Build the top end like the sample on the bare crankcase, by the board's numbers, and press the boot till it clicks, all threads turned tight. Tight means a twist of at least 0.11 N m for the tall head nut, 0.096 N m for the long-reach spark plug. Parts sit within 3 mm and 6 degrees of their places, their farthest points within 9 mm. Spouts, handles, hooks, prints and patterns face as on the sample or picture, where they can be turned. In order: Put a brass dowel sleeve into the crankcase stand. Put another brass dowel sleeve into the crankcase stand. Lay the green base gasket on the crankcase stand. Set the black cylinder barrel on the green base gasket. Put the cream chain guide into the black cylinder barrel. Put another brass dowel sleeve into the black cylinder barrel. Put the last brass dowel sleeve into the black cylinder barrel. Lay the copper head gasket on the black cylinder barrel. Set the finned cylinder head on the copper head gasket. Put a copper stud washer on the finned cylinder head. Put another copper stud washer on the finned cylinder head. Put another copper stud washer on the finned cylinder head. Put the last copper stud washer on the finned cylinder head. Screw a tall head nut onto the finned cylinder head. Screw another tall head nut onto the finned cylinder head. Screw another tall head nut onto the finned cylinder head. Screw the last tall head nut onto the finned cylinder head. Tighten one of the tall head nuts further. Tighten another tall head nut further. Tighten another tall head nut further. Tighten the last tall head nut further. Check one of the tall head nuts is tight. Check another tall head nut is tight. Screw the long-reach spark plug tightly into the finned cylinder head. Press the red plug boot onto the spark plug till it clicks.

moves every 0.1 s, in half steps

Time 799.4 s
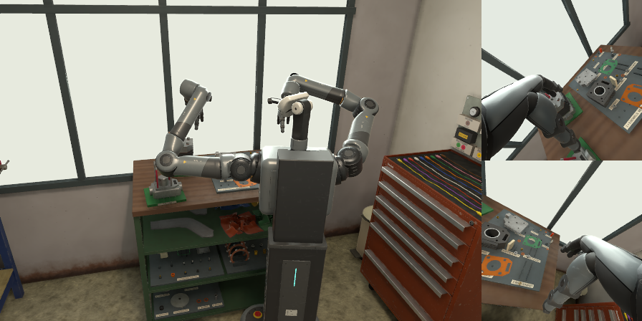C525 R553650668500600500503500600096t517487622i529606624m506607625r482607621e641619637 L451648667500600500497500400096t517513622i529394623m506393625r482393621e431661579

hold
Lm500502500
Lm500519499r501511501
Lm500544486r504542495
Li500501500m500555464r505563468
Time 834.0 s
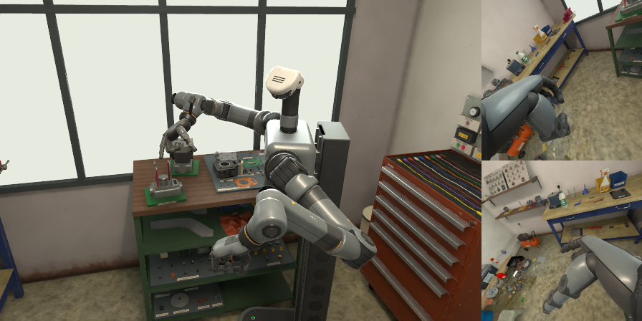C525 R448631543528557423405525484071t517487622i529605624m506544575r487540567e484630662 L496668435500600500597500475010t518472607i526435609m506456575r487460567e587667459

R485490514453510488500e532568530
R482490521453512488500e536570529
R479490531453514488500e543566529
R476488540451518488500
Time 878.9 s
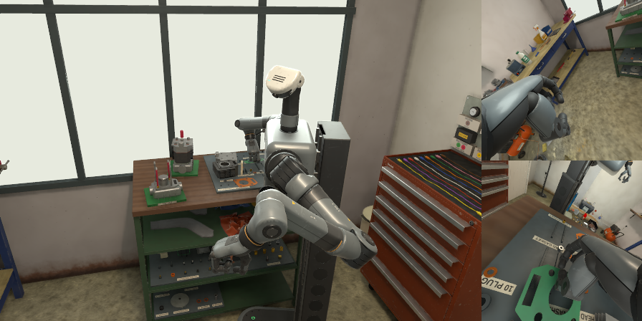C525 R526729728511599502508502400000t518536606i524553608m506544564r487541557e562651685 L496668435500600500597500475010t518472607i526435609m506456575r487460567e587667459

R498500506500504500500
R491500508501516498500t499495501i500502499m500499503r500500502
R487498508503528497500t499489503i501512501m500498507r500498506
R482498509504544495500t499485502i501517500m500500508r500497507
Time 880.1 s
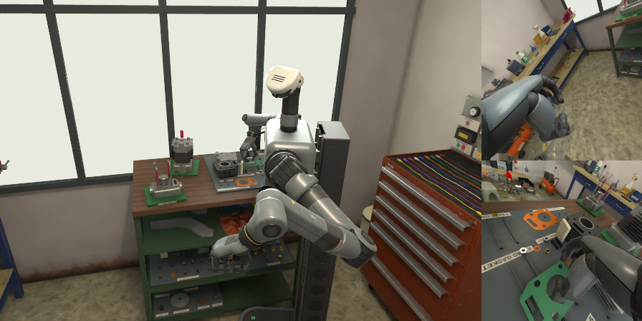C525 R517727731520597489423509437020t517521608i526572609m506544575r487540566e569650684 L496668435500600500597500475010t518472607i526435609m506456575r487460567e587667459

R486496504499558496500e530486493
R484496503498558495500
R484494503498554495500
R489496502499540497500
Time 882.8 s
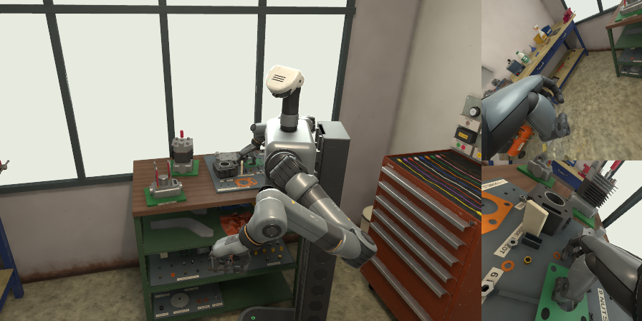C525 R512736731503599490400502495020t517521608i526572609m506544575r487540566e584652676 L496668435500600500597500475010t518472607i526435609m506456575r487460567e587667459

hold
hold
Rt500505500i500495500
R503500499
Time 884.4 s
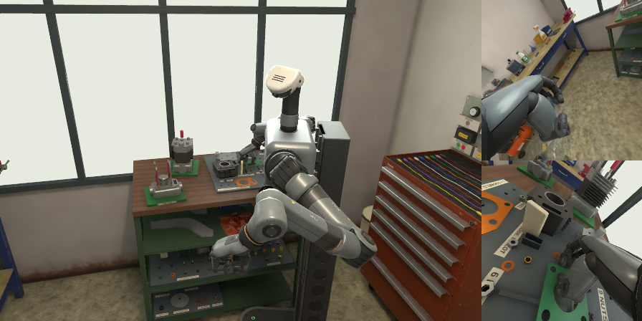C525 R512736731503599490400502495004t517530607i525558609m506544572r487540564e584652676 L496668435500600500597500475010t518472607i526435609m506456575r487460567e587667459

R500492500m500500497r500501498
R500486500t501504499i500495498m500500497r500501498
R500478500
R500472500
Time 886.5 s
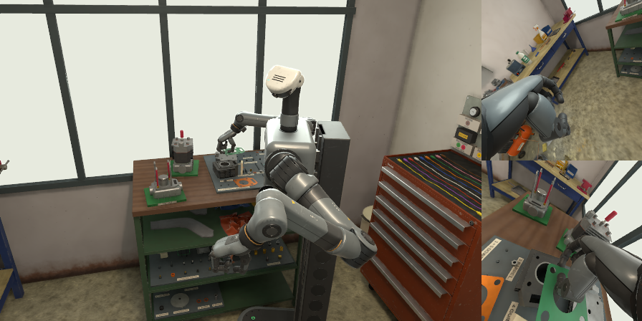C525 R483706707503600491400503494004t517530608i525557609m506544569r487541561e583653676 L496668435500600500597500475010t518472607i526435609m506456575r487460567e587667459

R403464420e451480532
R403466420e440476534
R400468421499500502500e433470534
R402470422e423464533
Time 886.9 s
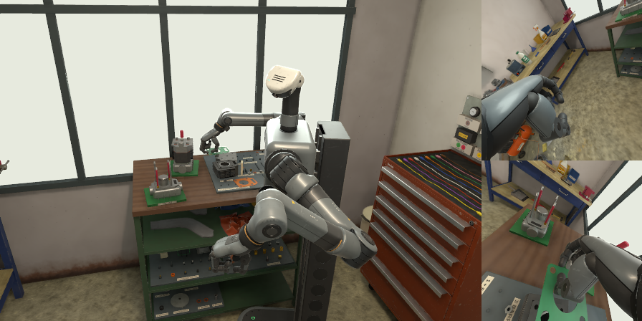C525 R459698688504600492400503493004t517530608i525557609m506544569r487541561e570648684 L496668435500600500597500475010t518472607i526435609m506456575r487460567e587667459

R403472420501498503500e416460528
R402474422e407452523
R410476429e408446515
R420478437e415462509
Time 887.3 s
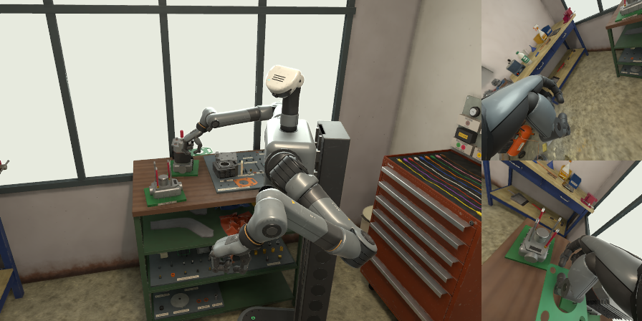C525 R439692671504600493400503492004t517530608i525557609m506544569r487541561e550637689 L496668435500600500597500475010t518472607i526435609m506456575r487460567e587667459

R423480442e422526501 Le498504499
R419482440501500504500e415586490
R412484430e402586479
R407490426e392562469
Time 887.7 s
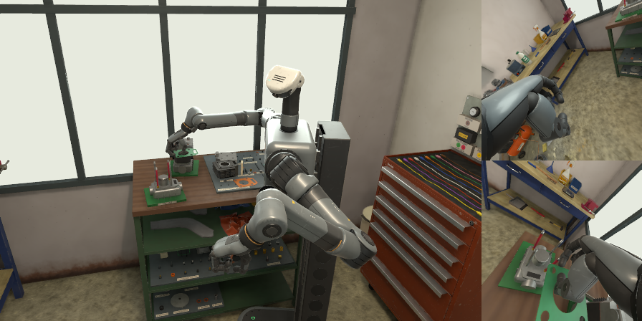C525 R421688658503600493400502492004t517530608i525557609m506544569r487541561e531648687 L496668435500600500597500475010t518472607i526435609m506456575r487460567e587667459

R404492423
R411504425502498501500
R430514440
R459522467
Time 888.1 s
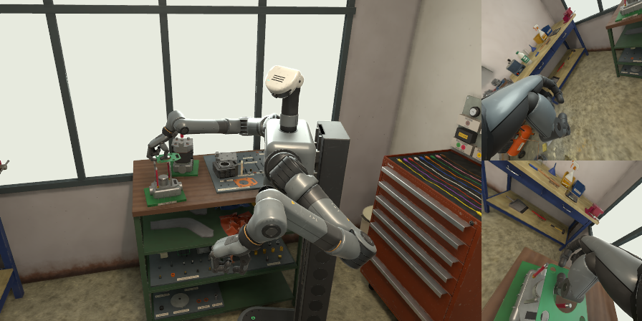C525 R403689642503600494400503491004t517530608i525557609m506544569r487541561e510656678 L496668435500600500597500475010t518472607i526435609m506456575r487460567e587667459

R483522488
R496514499
R500506500
R500504500
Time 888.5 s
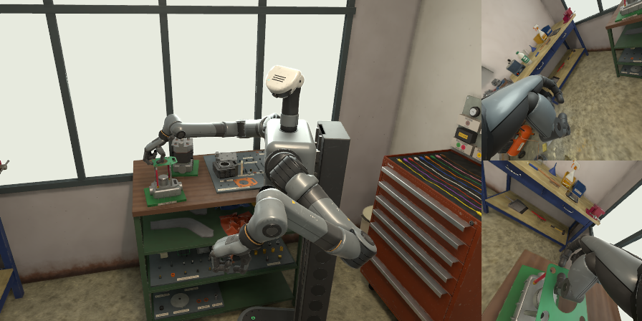C525 R400692641503600494400502491004t517530608i525557609m506544569r487541561e508658676 L496668435500600500597500475010t518472607i526435609m506456575r487460567e587667459

hold
R500500500
hold
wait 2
R500502500
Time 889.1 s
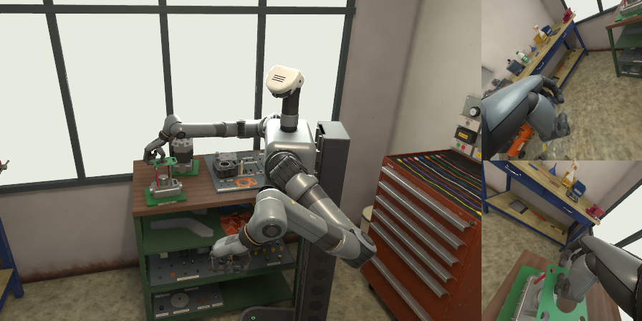C525 R400692641502600494400502491004t517530608i525557609m506544569r487541561e508658676 L496668435500600500597500475010t518472607i526435609m506456575r487460567e587667459

R500506500497500501500
R500510500
R500510500
R501508498
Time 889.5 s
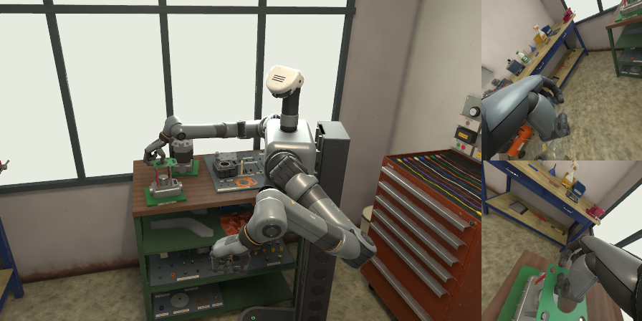C525 R400693641502600493400501491004t517530608i525557609m506544569r487541561e508659676 L496668435500600500597500475010t518472607i526435609m506456575r487460567e587667459

R501508498
R500506500
R500504500
hold
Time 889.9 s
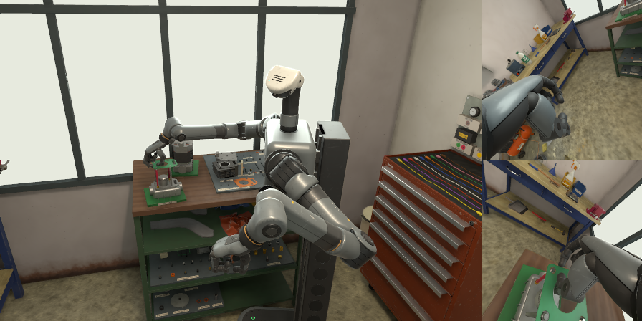C525 R400695640502600493400501491004t517530608i525557609m506544569r487541561e509660676 L496668435500600500597500475010t518472607i526435609m506456575r487460567e587667459

hold
hold
R500508500
R500518500
R500526500
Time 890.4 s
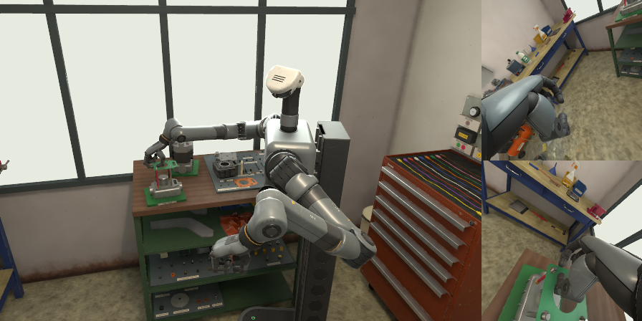C525 R400697640502600493400501491004t517530608i525557609m506544569r487541561e509660675 L496668435500600500597500475010t518472607i526435609m506456575r487460567e587667459

R499530502
R501534503
R502536501
R501536498
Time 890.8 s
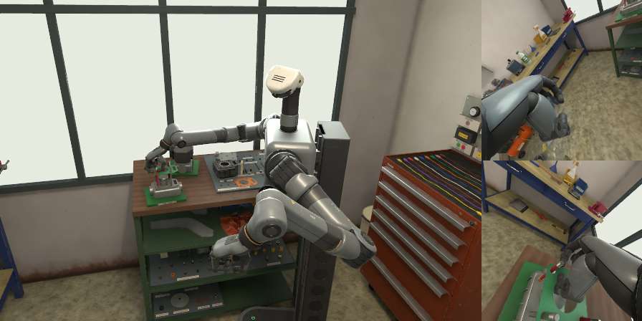C525 R400703641502600493400501491004t517530608i525557609m506544569r487541561e510663675 L496668435500600500597500475010t518472607i526435609m506456575r487460567e587667459

R500532500
R500526500
R500520500
R500512500
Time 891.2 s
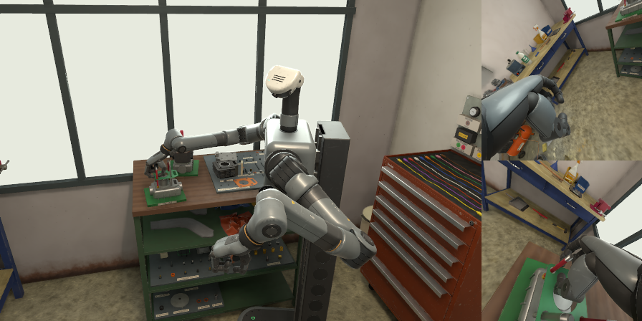C525 R400709640502600493400501491004t517530608i525557609m506544569r487541561e510666674 L496668435500600500597500475010t518472607i526435609m506456575r487460567e587667459

hold
hold
hold
Rt501502499i500498499
Rt499500500i500499500
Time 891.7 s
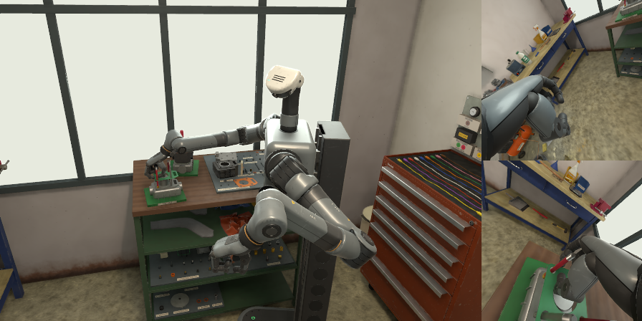C525 R400710640502600493400501491004t517530608i525557609m506544569r487541561e510666674 L496668435500600500597500475010t518472607i526435609m506456575r487460567e587667459

Rt500499500i500501500
Rt500498500i500502500
Rt500497500i500503500
Rt500494500i501508500m500500502r500500502
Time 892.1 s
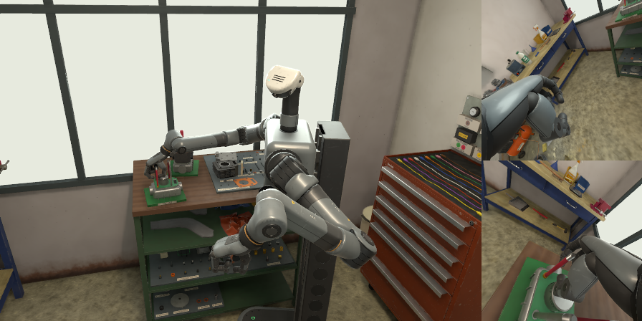C525 R400710640502600493400501491008t517527608i525560609m506544569r487541561e510666674 L496668435500600500597500475010t518472607i526435609m506456575r487460567e587667459

Rt500491500i501513500m500500504r500499503
Rt500487503i501516500m500500505r500499504
Rt500491501m500500504
Rt501496499r500500502
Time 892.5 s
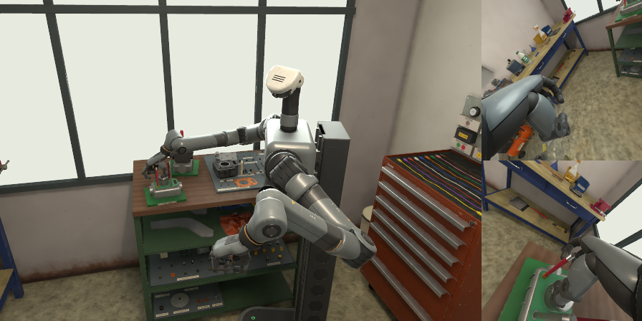C525 R400710640502600493400501491029t517515609i527576609m506544574r487540565e510666674 L496668435500600500597500475010t518472607i526435609m506456575r487460567e587667459

hold
Rt500501499r500500501
hold
R499500497
hold
R499498497
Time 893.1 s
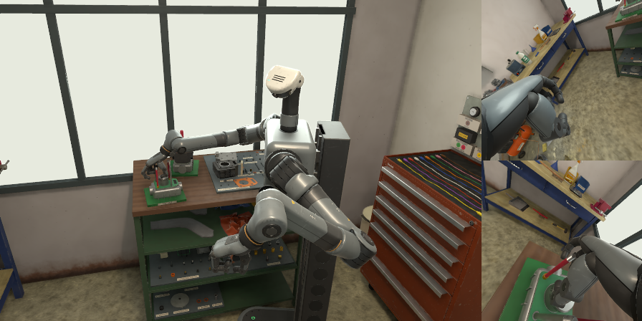C525 R400710640502600493400501491028t517516608i527577609m506544574r487540566e510666673 L496668435500600500597500475010t518472607i526435609m506456575r487460567e587667459

R499496497
R497494497
R498490499
R500480500
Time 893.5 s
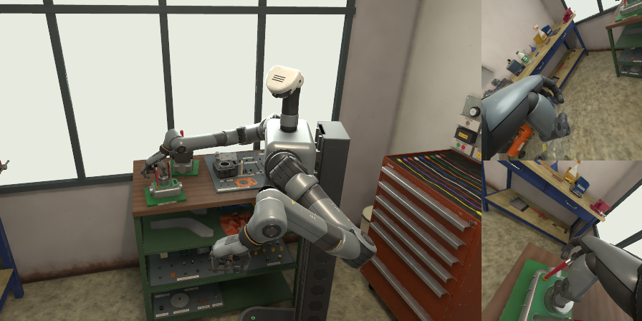C525 R400709640502600493400501491028t517516608i527577609m506544574r487540566e509666673 L496668435500600500597500475010t518472607i526435609m506456575r487460567e587667459

R500474500
R500474500
R500480500
R499488502
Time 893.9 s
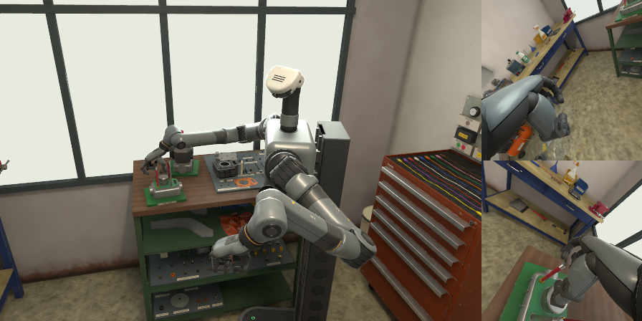C525 R400704640502600493400501491028t517516608i527577609m506544574r487540566e509664674 L496668435500600500597500475010t518472607i526435609m506456575r487460567e587667459

R499496502
hold
R500500500
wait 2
R500490500t500505500i499495500
R500478500
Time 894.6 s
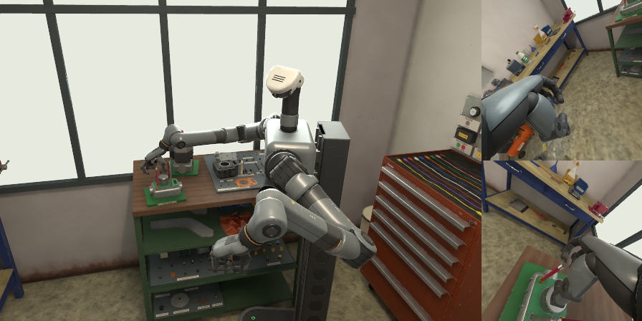C525 R399703640502600493400501491027t517516608i527576609m506544574r487540566e509663674 L496668435500600500597500475010t518472607i526435609m506456575r487460567e587667459

R500462500i499495500
R500452500t500503500i499495500
R500450500i499495500
R500456500t500502500
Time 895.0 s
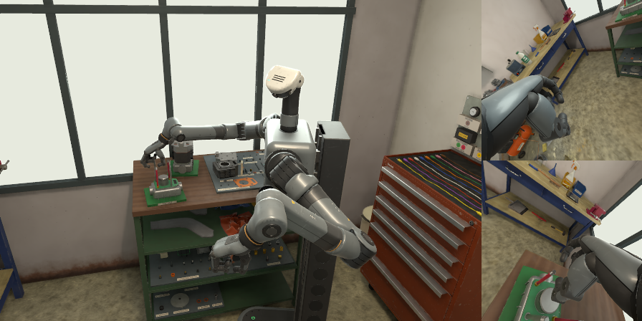C525 R400694640502600493400501491018t517521608i526569609m506544574r487540566e508660675 L496668435500600500597500475010t518472607i526435609m506456575r487460567e587667459

R500470500t500503500
R500486500t500503500
R500496500t500500499i500498499
Rt501502499i500496498m500500498r500500498
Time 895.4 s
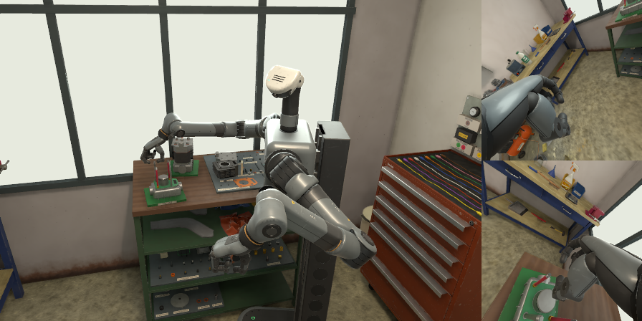C525 R400690640502600493400501491014t517524608i526567609m506544574r487540566e507659675 L496668435500600500597500475010t518472607i526435609m506456575r487460567e587667459

Rt500499500i500500499m500500501r500500501
Rt500501501i500502501m500500501r500500501
Rr500500501
Rt499497505i501509504m500501505r500500501
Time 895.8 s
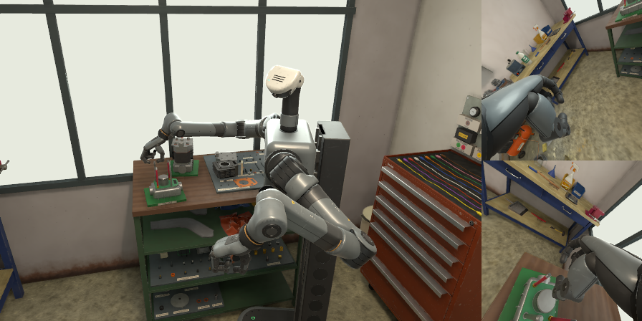C525 R400689640502600493400501491014t518525608i526567609m506544575r487540567e507659675 L496668435500600500597500475010t518472607i526435609m506456575r487460567e587667459

Rt498480513i502529507m500510521r500501512
Rt498458511i504548503m500545539r499526541
Rt500448497i505551494m500578529r495562545
Rt502459486m500576509r493587521
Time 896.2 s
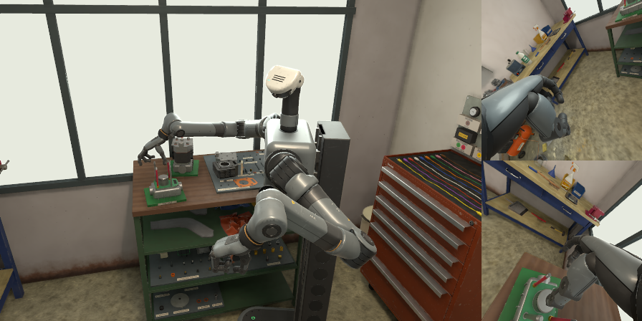C525 R400690640502600493400501491096t515486621i530614614m506584615r486562608e507659675 L496668435500600500597500475010t518472607i526435609m506456575r487460567e587667459

Rt502479487i502516492r494567497
Rt501492493
Rt500496496r499510494
R502498501t500501500i500498502m500497502r500499502
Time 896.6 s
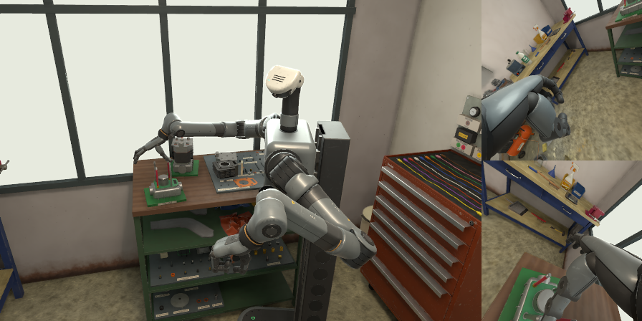C525 R399690640502600493400501491096t517464608i532629607m506631608r480629605e507659675 L496668435500600500597500475010t518472607i526435609m506456575r487460567e587667459

R508488507500498500500t500504503i499493506m500495505r500497504
R521480518500492500500i499495504m500495504r500496504
R548482540500476500500t500504504i499495504m500495504r501495504
R574490561501460498500t500504505i499496504m500495504r501494504
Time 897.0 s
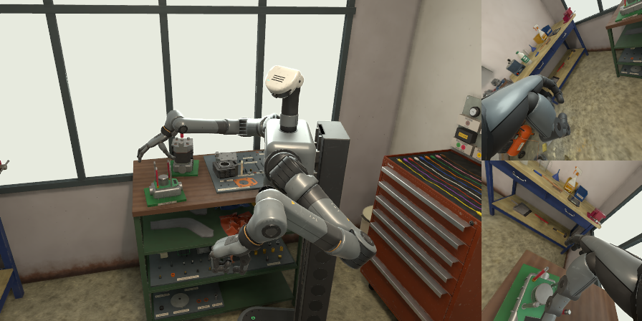C525 R405687644502600494402501483096t517468611i531624611m506625613r480625609e512656679 L496668435500600500597500475010t518472607i526435609m506456575r487460567e587667459

R591498574501448498500t500504504i500498501m500498501
R600504579502438501500t499504502i500499500m500499500r500498502
R601510577502434501500t499501501i500499501m500499501
R599514576501434498500i500499501m500499500
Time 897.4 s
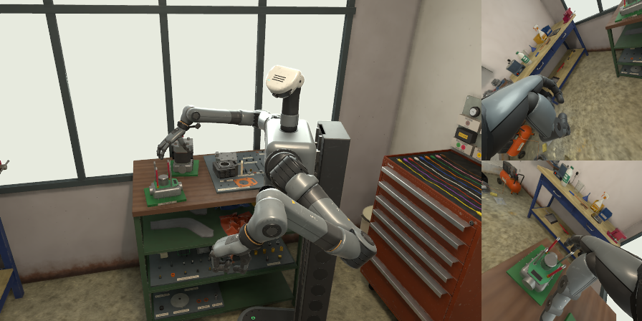C525 R425687660503600497418501443096t517473615i531621613m506622614r481621612e531648687 L496668435500600500597500475010t518472607i526435609m506456575r487460567e587667459

R598516578501436498500t500504502i500496502m500498501
R598518578500436500500t500507503i500494503m500497501
R600520579500434500500t500502500i500497503m500496504r500496503
R602522577501434498500t500496498i500502500m500501501r500499500
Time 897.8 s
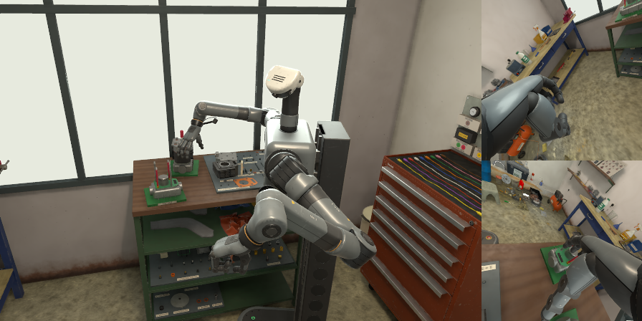C525 R446691677502600499453500412096t517478618i530616617m506619616r481620613e540647688 L496668435500600500597500475010t518472607i526435609m506456575r487460567e587667459

R602526577501434498500t500494497i500504498r500500499
R601528577500434500500r500502498
R599536576500434500500i500501499e512494502
R595542573499436497500e509476503
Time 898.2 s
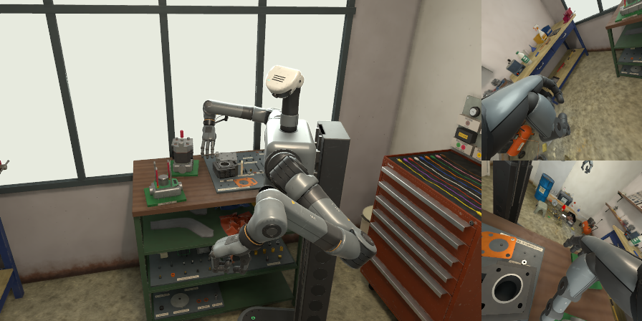C525 R467697693500600500500500400096t517473615i531620615m506621616r481621612e545647688 L496668435500600500597500475010t518472607i526435609m506456575r487460567e587667459

R584550565499446497500e505468504
R567552551501458498500e503474503
R541544529501476498500e504494499
R519530513501490498500e498506499
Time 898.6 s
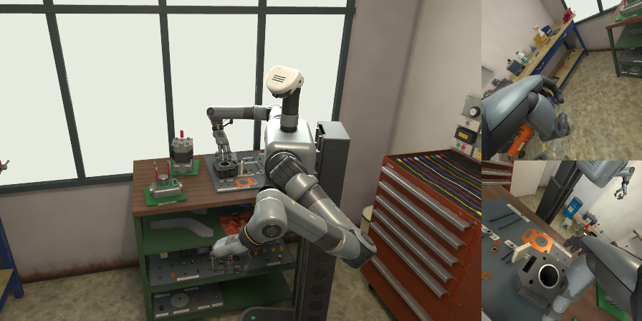C525 R481708704500600500531500405096t517473615i531620615m506621616r481621612e546642689 L496668435500600500597500475010t518472607i526435609m506456575r487460567e587667459

R505518504500496500500
R501510503
hold
hold
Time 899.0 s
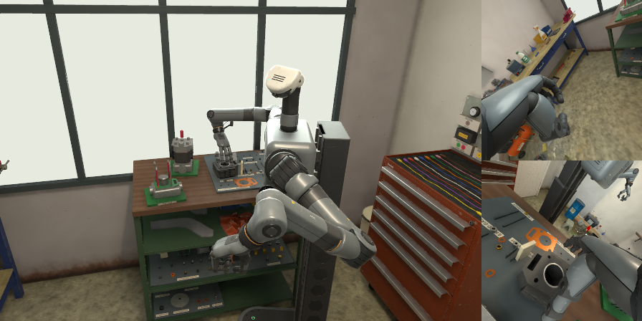C525 R482710705500600500532500405096t517473615i531620615m506621616r481621612e546643688 L496668435500600500597500475010t518472607i526435609m506456575r487460567e587667459

hold
R501512496
R503526492
R503536492
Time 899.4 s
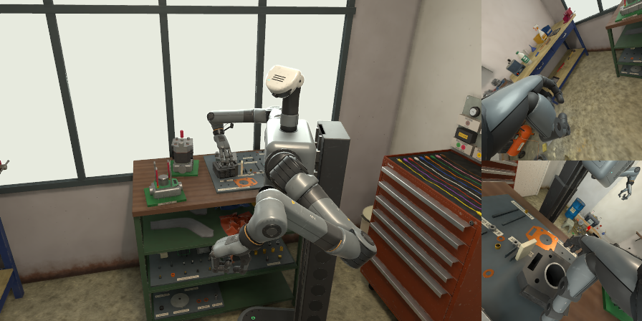C525 R482714703500600500532500405096t517473615i531620615m506621616r481621612e546645688 L496668435500600500597500475010t518472607i526435609m506456575r487460567e587667459

R502540494500498500500
R501538498
R502534501
R500526500
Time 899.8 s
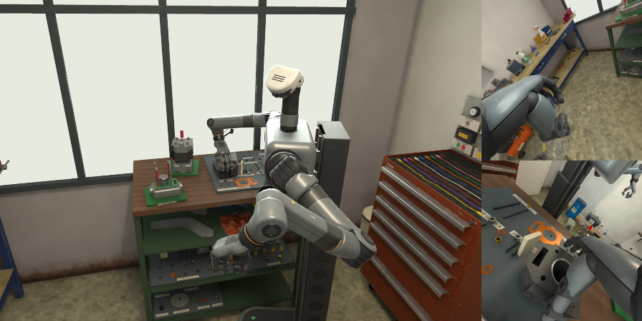C525 R482722703500600500533500406096t517473615i531620615m506621616r481621612e545649688 L496668435500600500597500475010t518472607i526435609m506456575r487460567e587667459

R500518500
R500508500
R500504500
hold
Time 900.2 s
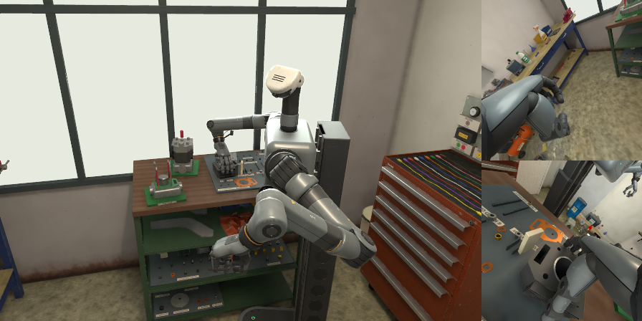C525 R482724703500600500533500406096t517473615i531620615m506621616r481621612e545651687 L496668435500600500597500475010t518472607i526435609m506456575r487460567e587667459

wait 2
R502502501t500505502i499495504m500494504r500496503
hold
Ri499494504m500494504r500495503
Rt500504501i499493504m500494503r501495503
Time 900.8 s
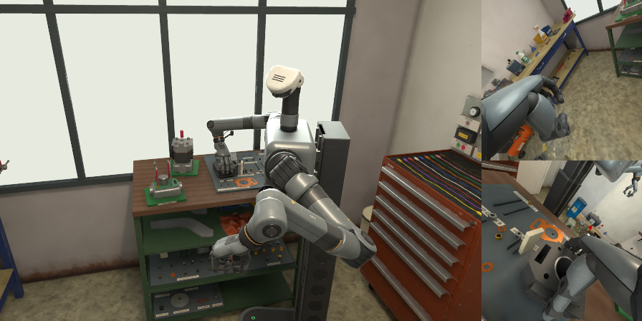C525 R482724703500600500533500406096t517477617i530615618m506616620r481617615e545651687 L496668435500600500597500475010t518472607i526435609m506456575r487460567e587667459

Rt500503501i500498501m500494503r500496503
Rt500503501m500494503r500496503
Rt500498499i500499500m500495502r500496503
Rm500499500r501495503
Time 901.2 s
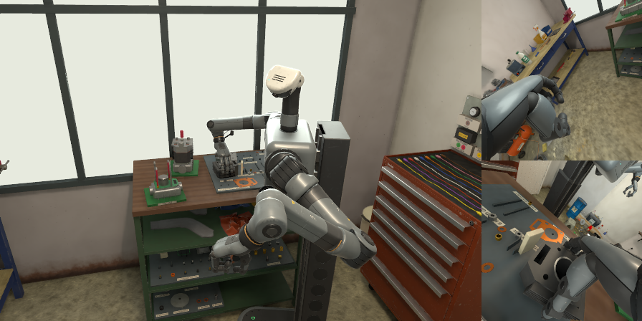C525 R482724703500600500533500406096t517479617i530614619m506610623r482612619e545651687 L496668435500600500597500475010t518472607i526435609m506456575r487460567e587667459

Rt500509503i499491503m500497500r501494502
Rt500522506i499485505m500493501
Rt500532507i499481506m500490502r500494502
Rt500529506i499483505m500489502
